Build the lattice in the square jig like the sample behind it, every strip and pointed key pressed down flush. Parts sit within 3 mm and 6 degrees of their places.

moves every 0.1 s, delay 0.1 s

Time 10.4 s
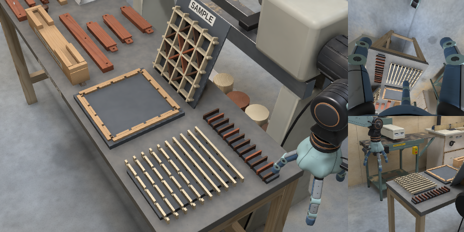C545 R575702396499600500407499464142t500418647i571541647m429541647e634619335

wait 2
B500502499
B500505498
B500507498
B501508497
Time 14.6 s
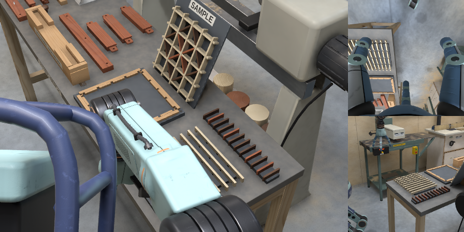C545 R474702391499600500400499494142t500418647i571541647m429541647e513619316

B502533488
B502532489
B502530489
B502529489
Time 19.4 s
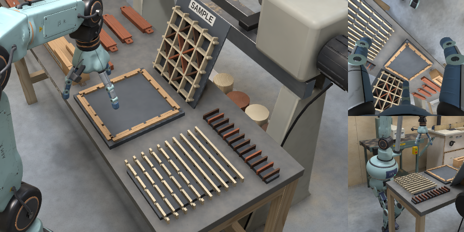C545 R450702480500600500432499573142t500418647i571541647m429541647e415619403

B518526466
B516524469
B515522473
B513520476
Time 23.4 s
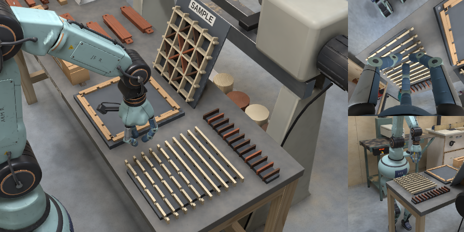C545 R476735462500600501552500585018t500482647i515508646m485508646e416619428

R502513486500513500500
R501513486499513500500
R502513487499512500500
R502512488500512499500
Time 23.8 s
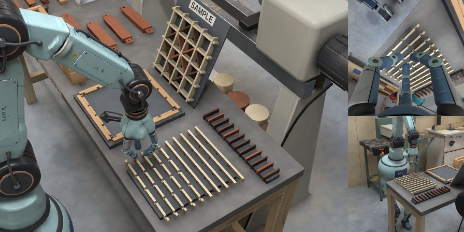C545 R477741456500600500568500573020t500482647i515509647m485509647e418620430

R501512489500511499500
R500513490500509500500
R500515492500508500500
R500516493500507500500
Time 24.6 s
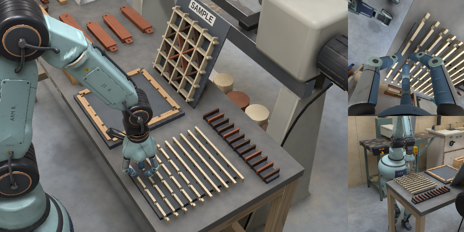C545 R477755449500600500583500555020t500482647i515509647m485509647e427622433

R500513499
R500510500
R500507500
R500504500
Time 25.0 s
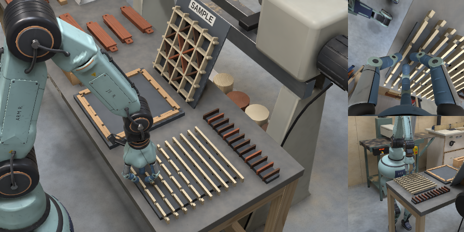C545 R478760449500600500584500554020t500482647i515509647m485509647e433624435

hold
hold
hold
R500504500
R500508499
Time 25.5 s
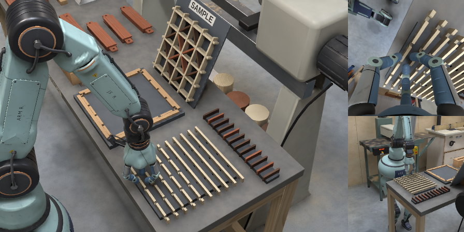C545 R478761449500600500584500554020t500482647i515509647m485509647e434625435

R500510500499500499500
R500510500
R500508500500500500500
R501505500
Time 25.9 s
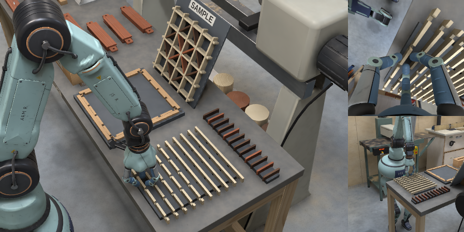C545 R477765449500600500584500554020t500482647i515509647m485509647e438626437

R501503500
hold
hold
hold
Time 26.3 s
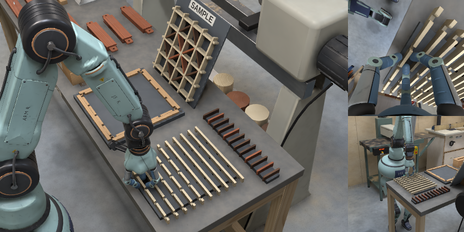C545 R478766449500600500584500554020t500482647i515509647m485509647e439627437

Rt500506500i496497500m504497500
hold
Rt500506500i495497500m505497500
Rt500501500i495497500m503499500
Rt500511494i488493492m512493492
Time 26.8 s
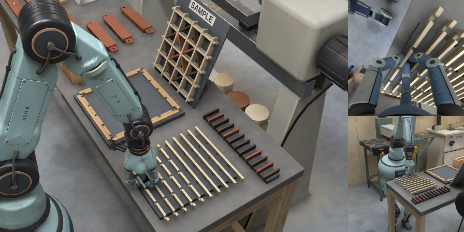C545 R478766449500600500584500554011t500487648i512507647m488507647e439627437

Rt500520488i478486483m523486483
R500498500t500524485i477484480m524484480
R500493500t500525484m521484482
R500488500t500525483i476484478m524484478
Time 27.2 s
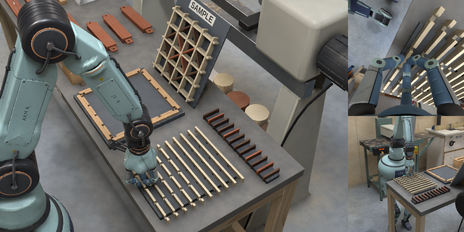C545 R478766449500600500584500554002t500488646i505506644m495505644e438627437

R500482501
R497479504m524483478
R494478509i476483478
R490481517
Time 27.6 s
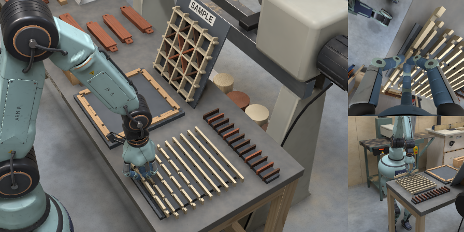C545 R477757450500600500584500554002t500489646i505506644m495506643e431624434

R485486527
R480492535
R477497541500500500500
R476499544
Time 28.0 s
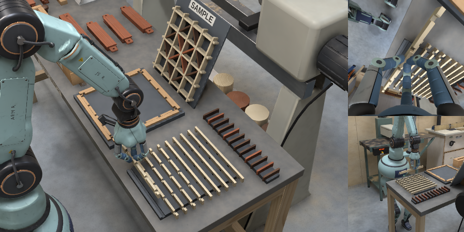C545 R469752463501600499584500554002t500489646i505506644m495506643e424621433

R475500545
R475501545
R474501545
R474500546
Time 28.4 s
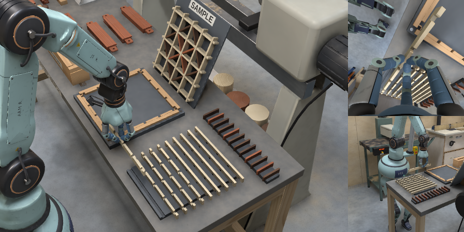C545 R457752484501600499584500554001t500489646i505506644m495506643e424623440

R474501545500500500500
R475501545
R474501545
R475501545
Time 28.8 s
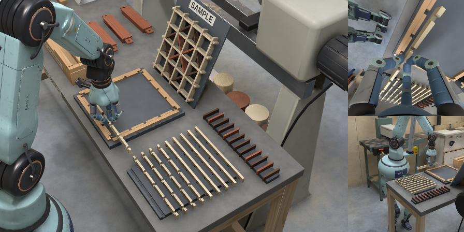C545 R447752502502600498584500554001t500489646i505506644m495506643e425625447

R476500543
R478501539
R481503532
R486506525
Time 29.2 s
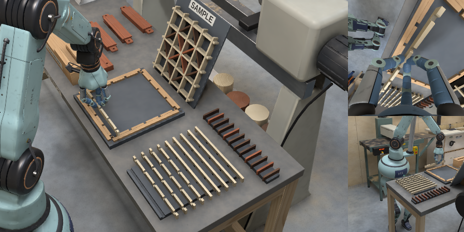C545 R437752519501600498584500554001t500489646i505506644m495506643e424629458

R491510517
R495512509
R498512503
R500511501
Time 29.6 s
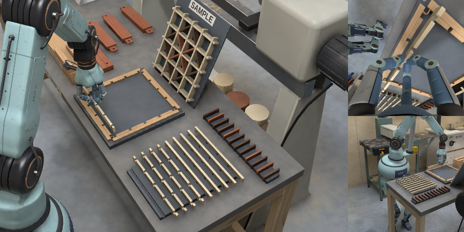C545 R433757526501600499584500554001t500489646i505506644m495506643e424632465

R500508500
R500505500
hold
hold
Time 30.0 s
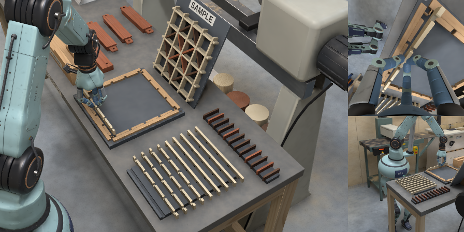C545 R433760526501600499584500554001t500489646i505506644m495506643e424634468

hold
R501501500499500500500
R501503499498500501500
R501504499498500502500
R501504500
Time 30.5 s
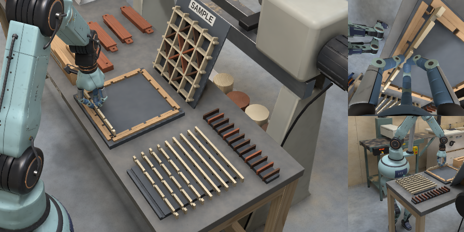C545 R433761526500600497584502554001t500489646i505506644m495506643e425634469

R501504500
R500504500
R500505500
R500506500
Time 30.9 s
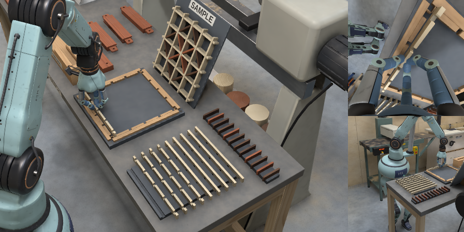C545 R433763526499600497584503554001t500489646i505506644m495506643e425636470

R500505500
R500500500
hold
hold
hold
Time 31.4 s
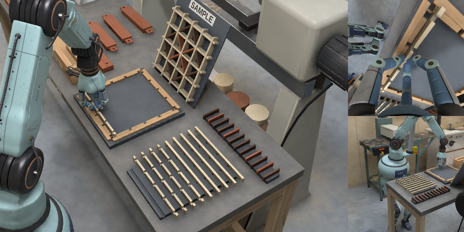C545 R433763526499600497584503554001t500489645i505506644m495506643e426636471

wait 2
Rt500523485i477484479m523484479
Rt500512494i488491492m512491492
Rt500499500i500500501m500500501
Rt500498500i502501500m498501500
R500500500499500500500t500496499i503502499m497502499
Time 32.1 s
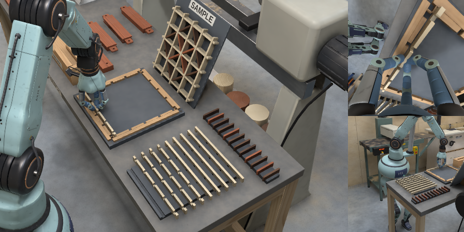C545 R433763526499600497584503554005t500487646i506507645m494507645e426636471

hold
Rt500498500
Ri503501501m497501501
Rt500498501i505501502m495501502
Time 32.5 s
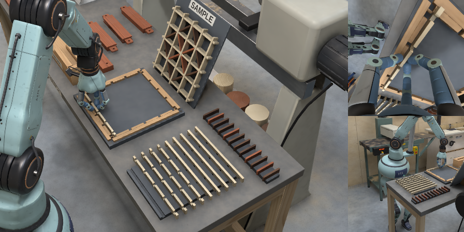C545 R433763526499600496584503554011t500484646i509509644m491508644e426636471

Ri506501503m494501503
R500499500
R500497500i503500501m497500501
R500495500
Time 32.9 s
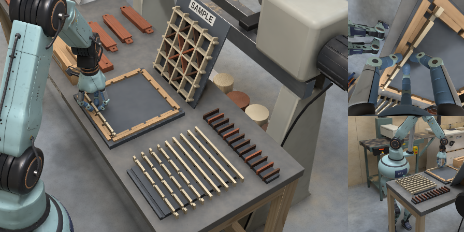C545 R433763526499600496584503554018t500483646i515509646m486509646e425636471

R501492499
R502490497t500499500
R506489491
R511488483
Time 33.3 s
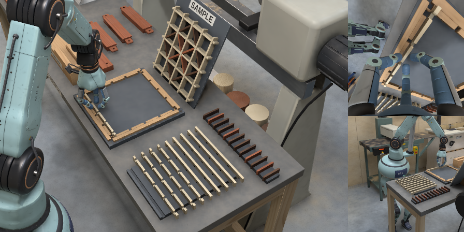C545 R434759525499600496584503554019t500482646i515509646m485509646e425635469

R518491473501500500500
R525495464
R528498458
R529499455
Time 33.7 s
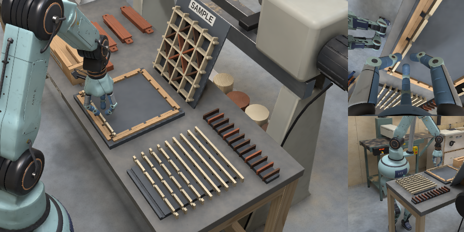C545 R443756512499600497584502554020t500482646i515509646m485509646e427630459

R530500454
R531500455500500499500
R531500454
R531500454500500499500
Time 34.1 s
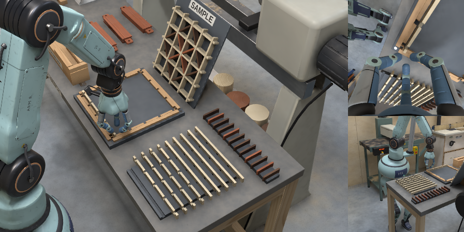C545 R457756492499600498584502554020t500482646i515509646m485509646e428626448

R531500454
R531499454500501500500
R530501455
R530502456500500499500
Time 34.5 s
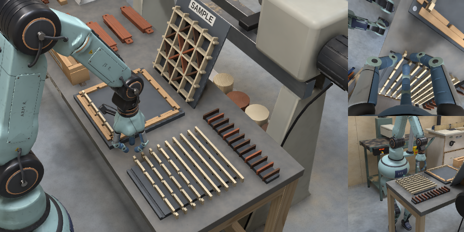C545 R470756471499600499585501553020t500482646i515509646m485509646e430624440

R527504461
R523506467
R517508476
R511508484
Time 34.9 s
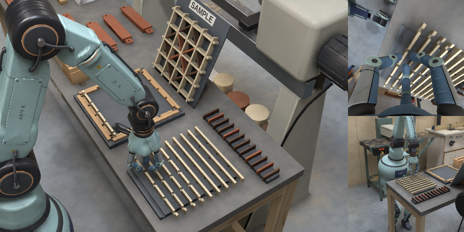C545 R481758456500600500584500553020t500482646i515509646m485509646e434625437

R507507491
R503505497
hold
R500501500
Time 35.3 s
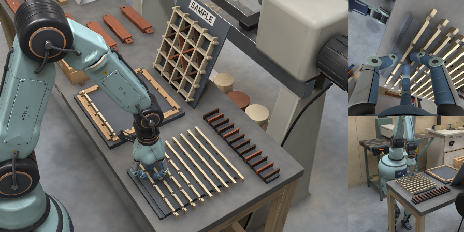C545 R484761452500600499584500554020t500482646i515509646m485509646e437626437

hold
hold
hold
R500503501501500500500
R500507501
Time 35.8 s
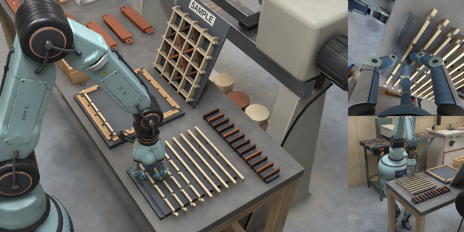C545 R484761452500600500584500554020t500482646i515509646m485509646e438626437

R500510501
R500510500
R500508500
R500505500
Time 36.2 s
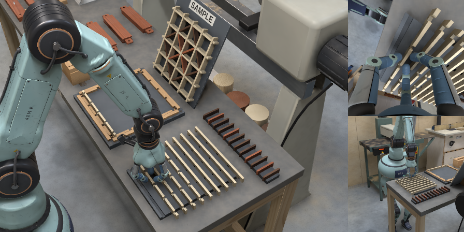C545 R484765453500600500584500554020t500482646i515509646m485509646e441628438

R500503500
hold
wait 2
Rt500504500i496498500m503498500
hold
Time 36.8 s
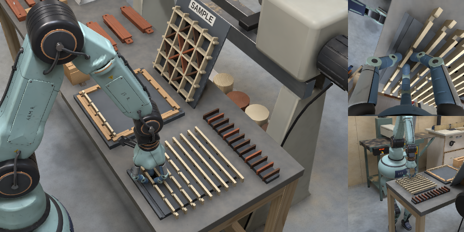C545 R484766453500600500584500554020t500482646i515509646m485509646e442629439

Rt500504500i496498500m504498500
Rt500504500i496497500m504498500
Rt500504500i496497500m504498500
Rt500503498i495497497m505497497
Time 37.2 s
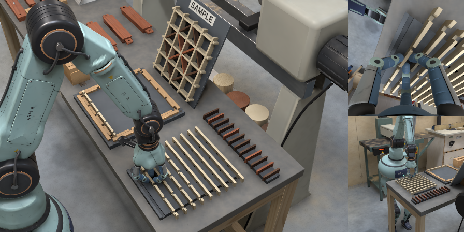C545 R484766453500600500584500554011t500486646i511507647m488507647e442629439

Rt500513492i483490488m516490489
Rt500522486i474484478m525484479
R500498500t500525484i476483478m524483479
R500493500i475483477m525484477
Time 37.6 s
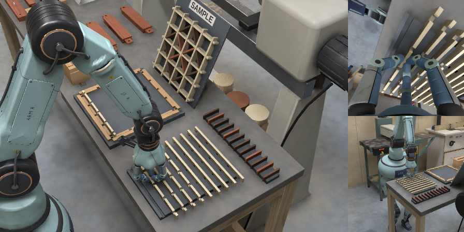C545 R484766453500600500584500554002t500488645i505505644m494505643e442628438

R500488500m525484478
R500483500
R498479504
R495478510
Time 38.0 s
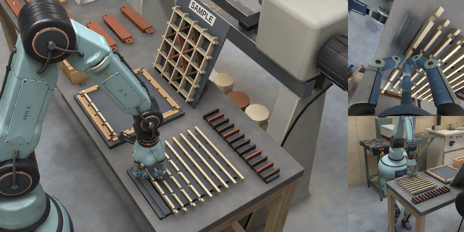C545 R484760453500600500584500554001t500488645i505505644m495505643e436625436

R491481519500499500500
R487486528
R483491537
R480497543
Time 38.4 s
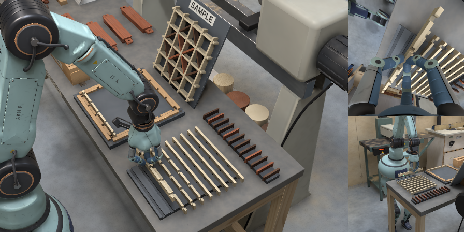C545 R480753461500600500584500554001t500488645i505505644m495505643e430623436

R479500545
R478500546
R478500546
R478501547
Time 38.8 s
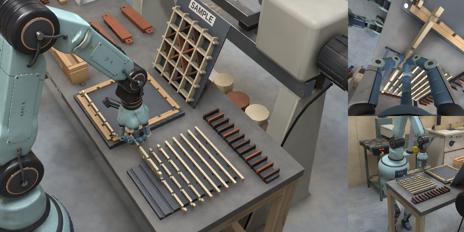C545 R470752480500600499584500554001t500488645i505505644m495505643e429624440

R478501547500500500500
R478500547
R478501546
R478501546
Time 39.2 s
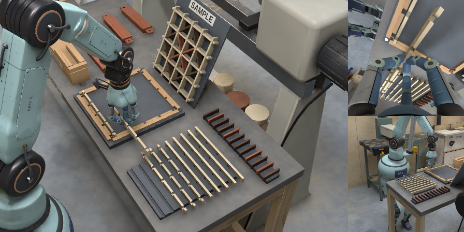C545 R459752503501600499584500554001t500488645i505505644m495505643e429628452

R479500546
R480500545
R481501540
R484503534
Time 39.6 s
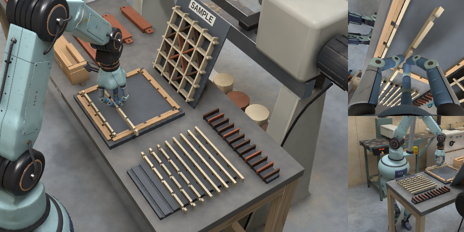C545 R451752520501600499584500554001t500488645i505505644m495505643e429631460

R488506525
R492510517
R496512509
R498512504
